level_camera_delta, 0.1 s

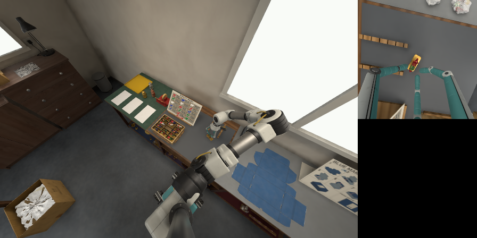R 297 1033 466, 0 100 0, -82 0 -57, 29, tips 0 -37 200, 11 7 200, -11 6 200. Base. Head -44 58. Camera 1141, 0 85 53, 100 0 0

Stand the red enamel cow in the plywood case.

R500506500500500500501i500500500m500500500 B500500500 E501500
